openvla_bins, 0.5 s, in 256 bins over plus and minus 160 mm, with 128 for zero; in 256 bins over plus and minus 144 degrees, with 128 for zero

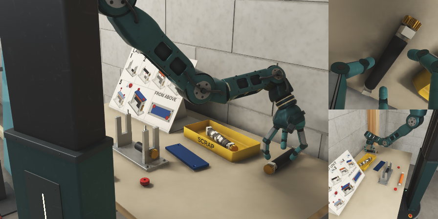R 382 138 1154, 0 94 33, -71 -24 66, 78, tips 0 -27 153, 50 29 153, -50 29 152. Base. Camera 552, 0 -94 -33

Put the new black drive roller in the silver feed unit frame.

128 139 133 128 128 128 135 128 128 128 128 128 128 128 128 128 128 128 128
